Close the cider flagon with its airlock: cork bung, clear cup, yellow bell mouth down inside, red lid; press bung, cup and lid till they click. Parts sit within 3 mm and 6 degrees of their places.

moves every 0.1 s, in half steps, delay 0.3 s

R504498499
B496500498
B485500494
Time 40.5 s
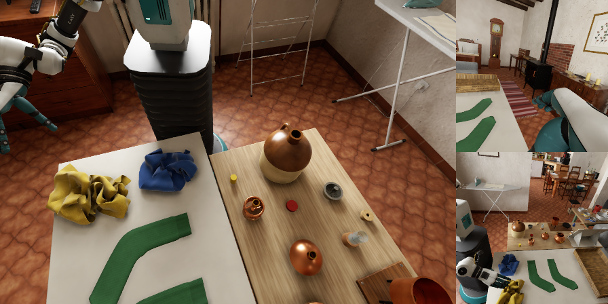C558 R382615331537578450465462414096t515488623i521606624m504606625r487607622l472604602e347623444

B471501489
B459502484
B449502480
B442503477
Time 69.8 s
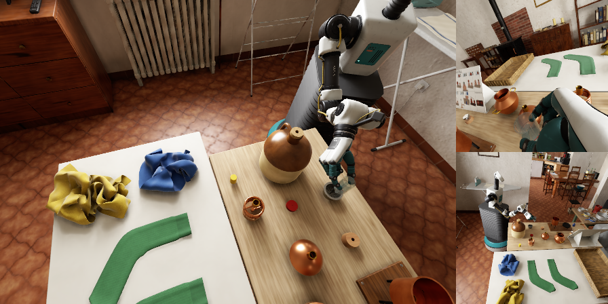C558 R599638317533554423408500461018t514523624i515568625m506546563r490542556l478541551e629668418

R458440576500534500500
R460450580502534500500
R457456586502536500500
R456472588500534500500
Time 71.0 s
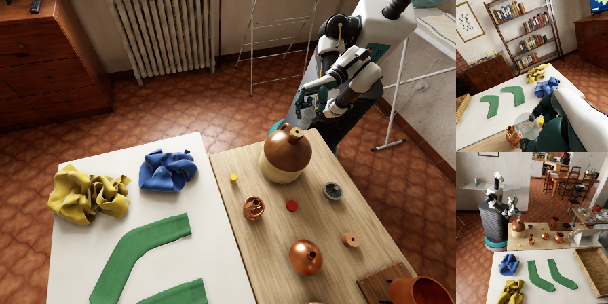C558 R571618361484554418402500520018t514523624i515568625m506546563r490542556l478541551e624667416

hold
R502498500
R504502499
R505506497t508543480r500501499l500501499
R504508499
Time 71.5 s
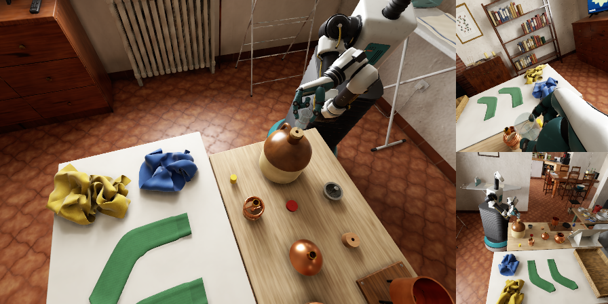C558 R571620362483554418402500521018t514523624i515568625m506546563r490542556l478541551e623669418

R502508500
R502508502
R502508502t503542481i509457478
R502510502
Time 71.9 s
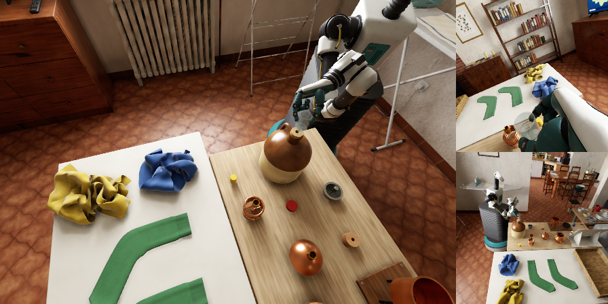C558 R571622362483554418402500521018t517524624i515568625m506546563r490543555l478542551e624670419

R502512500
R502516498502500498500
R503520496t499541481i509456477
R505522495t497540482
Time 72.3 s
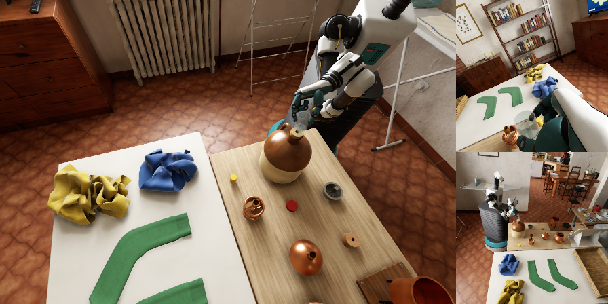C558 R570623362482553417402500521018t521524624i515569625m506546563r490543555l478542550e624671421

R505526493t498540481
R505528493
R500496498500500500500
hold
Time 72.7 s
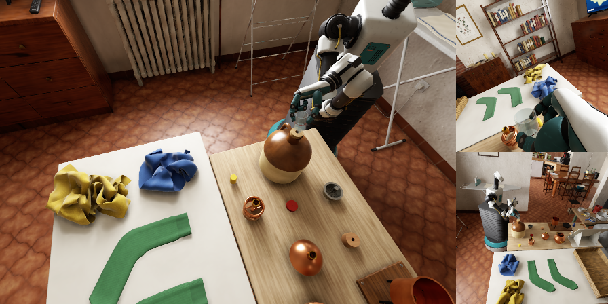C558 R570624363482553417402500521015t524529622i514572625m506546563r490543555l478542550e624672422

R502484502
hold
hold
Rt499537482
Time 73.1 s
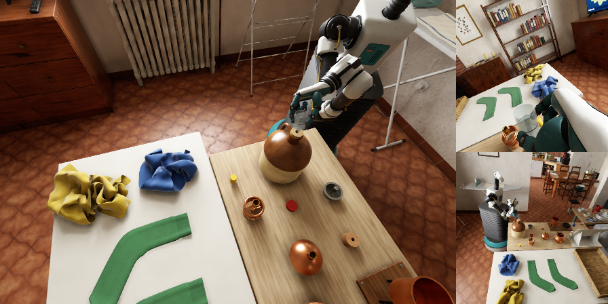C558 R570625362482553417402500521015t523529622i514573625m506546563r490543555l478542550e624673422

R502496502500496500500
R502492502502492502500
R501490504501484506500
R499490504501476508500
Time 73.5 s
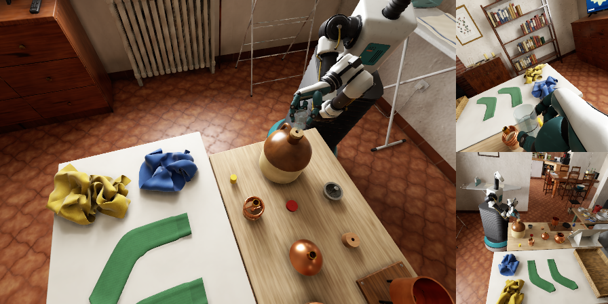C558 R570624362482553417402500521015t523530622i514573625m506546563r490543555l478542550e624673422

R499494504502470511500
R500494502502466511500
R500496502502466511500t500537482i509453478
R499494504500466510500
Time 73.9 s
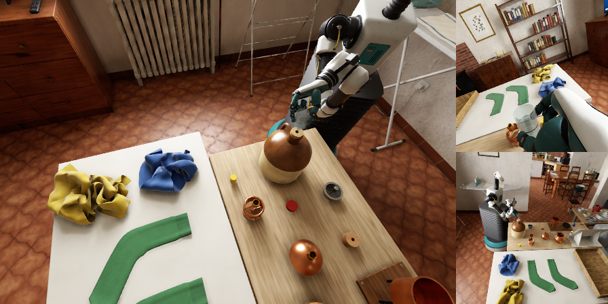C558 R570623363491553416400495508015t523529623i514573625m506546563r490543555l478542550e620674423

R501496504502466511500
R501496504502466511500
R502496502500468510500
R502498502500470510500
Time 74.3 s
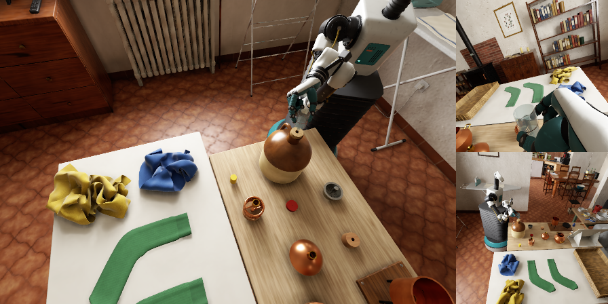C558 R570623363507554416402487483015t523529623i514573625m506546563r490543555l478542550e604677429

R504498503501474508500
R504498503501480504500
R504498501500488502500
R504498501500492502500t501537482
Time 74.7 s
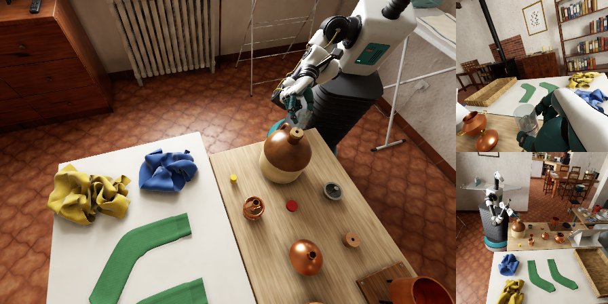C558 R570624363521556420409480462015t523529622i514573625m506546563r490543555l478542550e581676443

hold
hold
hold
hold
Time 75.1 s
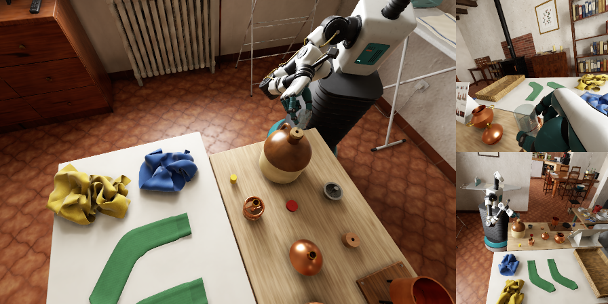C558 R570624364527557422413479455015t525530622i514573625m506546563r490543555l478542550e567670455

R505496497503500507500t498534484i509455480
R505498495504500513500t496526489i507462486
R507500495t496522492i506467489
R504502499t495519494i505470491
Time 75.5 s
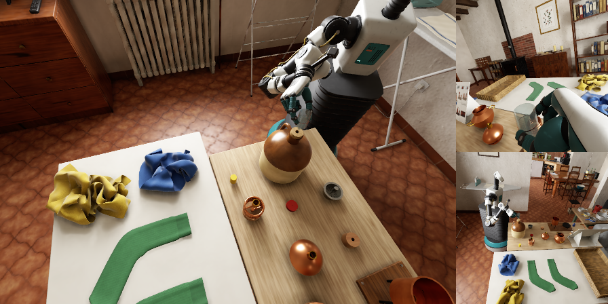C558 R570624364527557422414479455014t526530622i514573625m506546563r490543555l478542550e565669456

Rt496518495i503475493
Rt498518495i500478494
R504498501t499518495i502481495
Rt499517496i502483496
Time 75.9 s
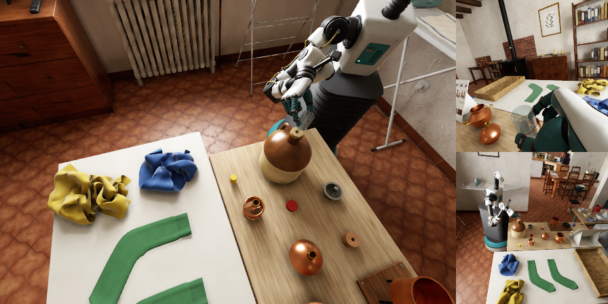C558 R571625363524560423415475454017t524525624i516570625m506546563r490543555l478542550e571672451

hold
Ri502484496
hold
R502496500501500496500t500517495i502485496
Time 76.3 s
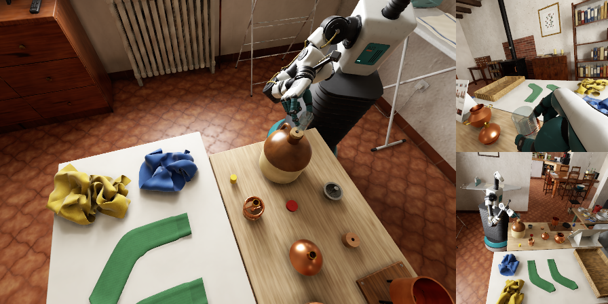C558 R571625363524560423415475454018t524524624i514570625m506546563r490543555l478542550e571673452

R498498500502500488500
R496500499500500486500
R498504502
R502506500
R506506501
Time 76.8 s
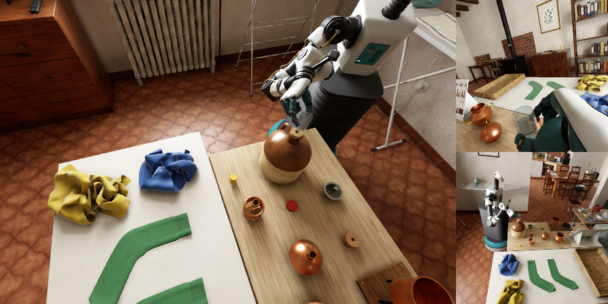C558 R570625362527559424413480454018t524525624i514570625m506546563r490543555l478542550e569671453

R506508501
R504508501
R502508500
R504508501
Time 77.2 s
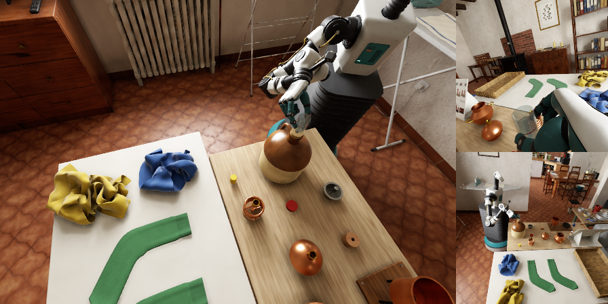C558 R570627362528558424413482454017t525526624i514571625m506546563r490543555l478542550e566670457

R504508501
R504508501
R502508500
R502508500
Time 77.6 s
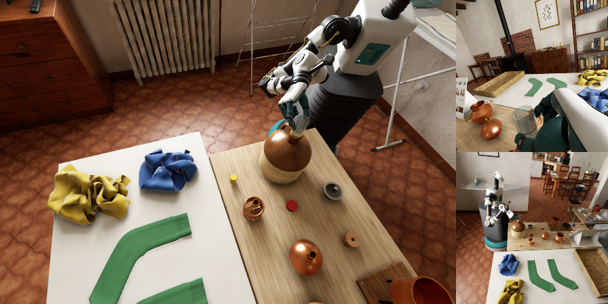C558 R570630363528558424413482454017t525526624i514571625m506546563r490543555l478542550e566671459

R504504501
Rt499515496
hold
hold
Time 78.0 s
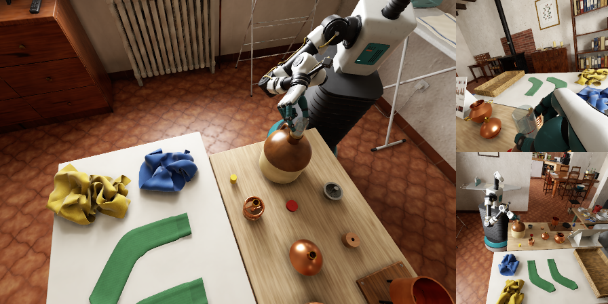C558 R570632362528558424413481454017t525526624i514570625m506546563r490543555l478542550e566672461

R502498500t500508498i501492498
R502494500t499500500i500500501
Rt500498500i500502500
R504494501500500498500t500496500i500504500
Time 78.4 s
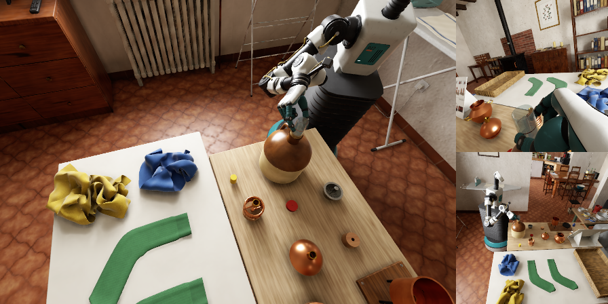C558 R570632363528558423413481454017t525526624i514571625m506546563r490543555l478542550e567672461

R504490501504500490500t497493500i500507499m500499503r500499502l500499501
R502484498507500485500t493492501i501506500m500498507r500498506l501497503
R500480498507500481500t492495501i501503500m500498507r500499504l501498504
R502480498507500481500t494498500m500499507r500497504l501499506
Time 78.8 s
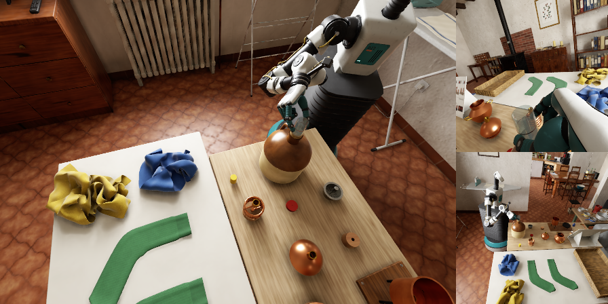C558 R570632362529558424413483454022t526522624i514574625m506545563r490543555l478542550e566672461

R502486500507502485500t496499500i500499500m500500505r500499505
R504490501503500492500l500500504
Rr500501503l500499502
Rt499500500m500500501r500500502l500500501
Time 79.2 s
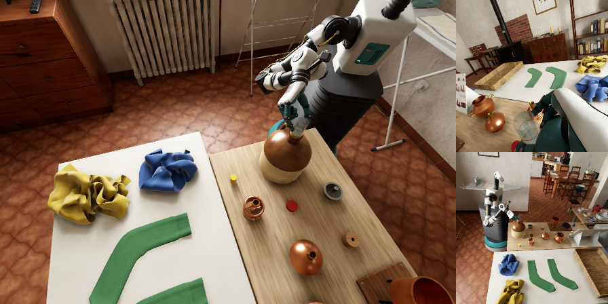C558 R570629362536558427411497454029t517516624i515579625m506543571r490540561l478540556e561666459

Rl501500501
Rr500500501
hold
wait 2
R504494499
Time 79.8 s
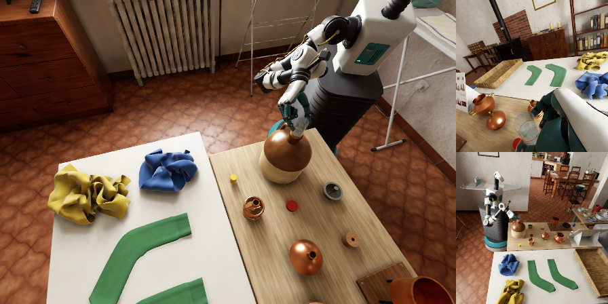C558 R570628362538558428412499453030t515515624i515578625m506543574r490540566l479539559e559664459

hold
R504496499
hold
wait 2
R502496500500500498500t500505500i500495500
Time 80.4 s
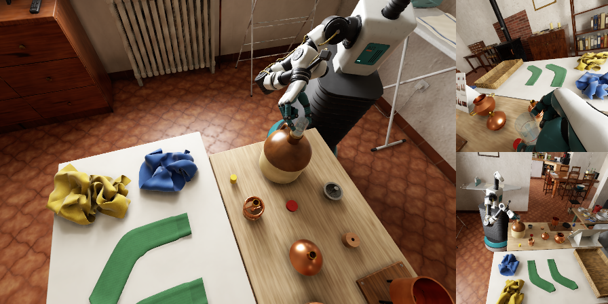C558 R570628362538558428412499453030t515515624i515578625m506543574r490540566l479539559e560665457

R502498502
Rt500505500i500495500
Rt500504500i500495500
Rt500504500i500495500
Rt500504500i500495500
